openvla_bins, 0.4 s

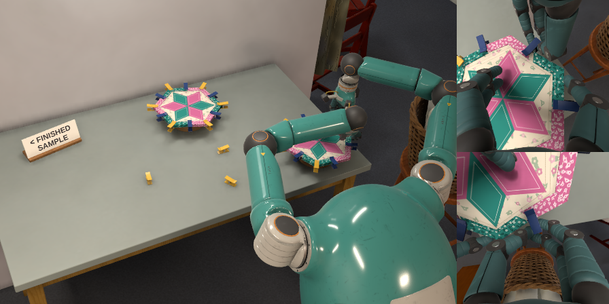R 371 -99 2095, -5 74 67, -32 -65 69, 0, tips 0 -5 144, 12 14 148, -12 2 144. L 352 -60 2040, -6 16 99, 98 22 2, 100, tips 0 59 145, 12 -57 147, -12 -58 147. Base. Camera 2182, 5 -74 -67

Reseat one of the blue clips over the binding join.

127 126 132 131 107 132 0 128 128 128 128 128 128 128 128 128 128 128 128 128 128 128 171 128 127 127 128 128 128 128 128 128 128 128 128
